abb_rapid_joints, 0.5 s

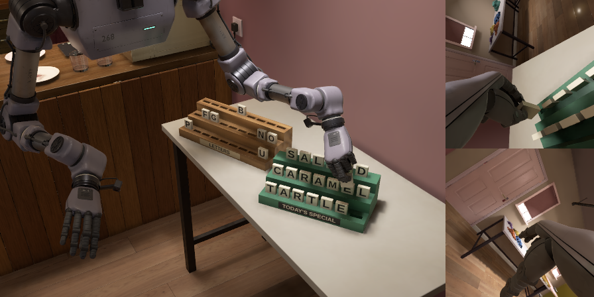R joints -22 16 126 144 50 -150, 422 -326 214, 38 -48 -79, 86 -13 49, 96, tips 15 -12 123, 26 105 124, 5 106 125, -16 106 122, -40 102 103. L joints 6 24 95 35 -62 -64, 527 401 163, 32 36 -88, -59 80 11, 8, tips 15 -36 125, 21 -58 126, 5 -59 125, -12 -43 56, -28 -40 51. Torso joints 645. Base. Camera 1294 -520 965, -71 47 -52, 57 82 -4
T_ROB_R: MoveAbsJ [-22.1,15.6,125.9,144.4,49.8,-149.8], vmax, fine, tool0;
T_ROB_R: g_MoveTo 96.0;
T_ROB_R: Set_thumb [15.0,-12.1,123.1];
T_ROB_R: Set_index [25.9,105.4,124.4];
T_ROB_R: Set_middle [5.0,106.3,125.3];
T_ROB_R: Set_ring [-16.1,106.2,121.7];
T_ROB_R: Set_little [-39.7,102.0,103.2];
T_ROB_L: MoveAbsJ [5.5,23.5,95.1,35.3,-61.8,-64.3], vmax, fine, tool0;
T_ROB_L: g_MoveTo 7.6;
T_ROB_L: Set_thumb [15.2,-35.8,124.8];
T_ROB_L: Set_index [21.4,-58.0,125.8];
T_ROB_L: Set_middle [5.0,-58.7,125.1];
T_ROB_L: Set_ring [-11.7,-42.6,55.9];
T_ROB_L: Set_little [-27.7,-39.9,50.6];
Set_torso [645.4];
Set_base [0.0,0.0,0.0];

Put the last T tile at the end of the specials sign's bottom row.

T_ROB_R: MoveAbsJ [-22.1,15.7,125.9,144.5,49.8,-149.8], vmax, fine, tool0;
T_ROB_R: Set_thumb [15.0,-12.0,123.1];
T_ROB_L: MoveAbsJ [16.8,17.8,71.7,37.0,-58.3,-90.9], vmax, fine, tool0;
T_ROB_L: g_MoveTo 0.0;
T_ROB_L: Set_thumb [15.9,-46.8,121.2];
T_ROB_L: Set_index [20.4,-51.3,123.6];
T_ROB_L: Set_middle [5.0,-54.3,123.3];
T_ROB_L: Set_ring [-11.6,-42.6,55.8];
T_ROB_L: Set_little [-27.3,-39.1,51.2];
Set_base [0.0,0.1,0.0];
